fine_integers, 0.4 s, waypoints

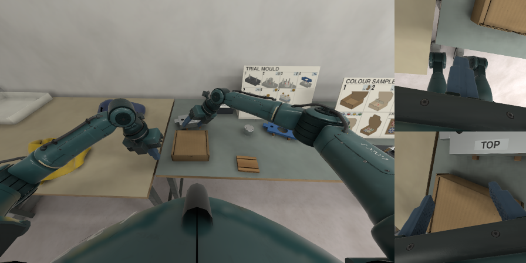R 586 23 97, 14 55 -82, 46 -77 -44, 82. L 388 152 118, 0 -22 -98, 0 -98 22, 0. Base. Head 0 46. Camera 110 0 536, 70 0 -72, 0 -100 0
58554,2337,9705,-25188,-5654,-3624,8170,38753,15173,11838,29203,-36,34,0,0,0,0,-12,8008

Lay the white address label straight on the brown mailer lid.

59796,512,9902,-24317,-1089,-5492,7370,37625,23952,14033,29286,-41,25,0,1,-2,-1,-7,8001
